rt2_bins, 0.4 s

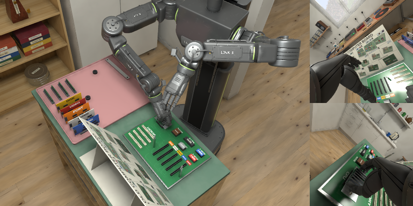R 429 38 45, 0 0 -100, 23 97 0, 38, tips 13 13 104, 21 64 105, 6 64 104, -8 36 47, -19 35 43. L 514 112 330, 0 0 -100, -100 0 0, 81, tips 13 10 103, 18 -89 104, 3 -90 105, -11 -90 102, -24 -88 86. Base. Camera 1150 473 1202, -52 -35 -78, -61 79 4

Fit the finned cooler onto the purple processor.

0 128 128 133 128 128 128 128 124 90 146 130 149 134 129 148 135 128 128 128 128 128 128 129 128 128 128 128 128 0 128 128 128 128 128 128 128 128 128 128 128 128 128 128 128 128 128 128
